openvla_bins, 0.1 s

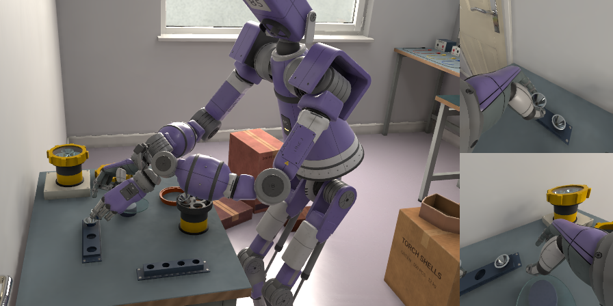R -380 132 1498, -31 91 -27, -91 -21 35, 32, tips 15 14 125, 15 79 125, 6 43 74, -10 40 66. L -353 159 1342, -65 53 55, 43 -33 84, 19, tips 15 -22 124, 15 -70 125, 7 -44 69, -10 -41 61. Base. Camera 794, 6 -91 -40

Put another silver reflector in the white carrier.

128 128 128 128 128 128 86 128 128 128 128 128 128 128 128 128 128 128 128 143 117 127 128 139 131 12 128 128 128 128 128 128 128 128 128 128 128 128 128 128 128
